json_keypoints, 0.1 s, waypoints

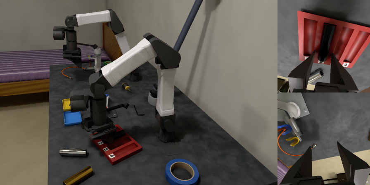R 397 -298 126, 4 -2 -100, 1 100 -2, 75. L 305 288 32, 3 2 -100, -39 92 1, 47. Camera 385 956 591, -25 -85 -47, -97 25 6
{"right": {"points": [391.9, -296.5, 245.9, 396.3, -345.9, 126.7, 396.8, -250.9, 125.2]}, "left": {"points": [301.5, 285.1, 151.9, 291.5, 318.6, 32.2, 317.9, 256.5, 31.7]}}

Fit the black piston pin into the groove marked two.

{"left": {"points": [299.6, 285.4, 177.0, 289.0, 322.8, 57.2, 318.9, 252.5, 56.9]}}
